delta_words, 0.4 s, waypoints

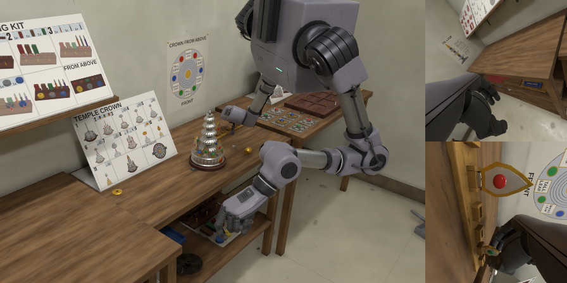R 152 840 1902, 50 53 69, -80 -3 60, 18, tips 15 30 124, 22 63 125, 5 63 125, -11 40 66, -27 37 60. L 90 691 844, -3 100 -8, 95 5 31, 40, tips 15 -19 124, 23 -75 125, 5 -74 125, -11 -40 66, -27 -38 59. Base. Camera 888, 2 45 89, 100 -5 0

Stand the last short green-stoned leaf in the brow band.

R right 0 tipaway 0 close 11t500506500i500495500m500493500r500500500l500500499 L right 0 open 1t500500500r500500500l500500499 B500500500
